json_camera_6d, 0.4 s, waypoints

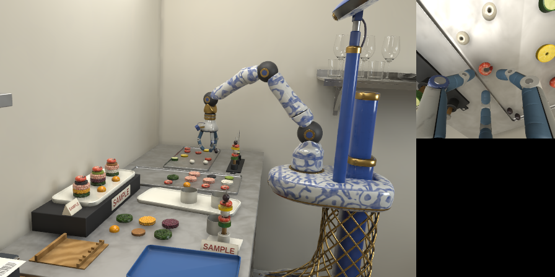R 3 50 1933, -4 98 19, -31 -19 93, 44, tips 0 -30 147, 26 15 147, -26 15 146. Base. Camera 498, 4 -98 -20
{"arm": {"position": [0.003, 0.050, 1.933], "rotation": [-0.951, 0.022, -0.307, -0.306, -0.194, 0.932], "gripper": 0.044, "thumb": [0.000, -0.030, 0.147], "index": [0.026, 0.015, 0.147], "middle": [-0.026, 0.015, 0.146]}, "base": [0.000, 0.000, 0.000]}

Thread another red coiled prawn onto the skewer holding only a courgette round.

{"arm": {"position": [0.001, 0.098, 1.942], "rotation": [-0.952, 0.021, -0.306, -0.304, -0.195, 0.932], "gripper": 0.044, "thumb": [0.000, -0.030, 0.146], "index": [0.026, 0.015, 0.147], "middle": [-0.026, 0.015, 0.146]}, "base": [0.000, 0.000, 0.000]}
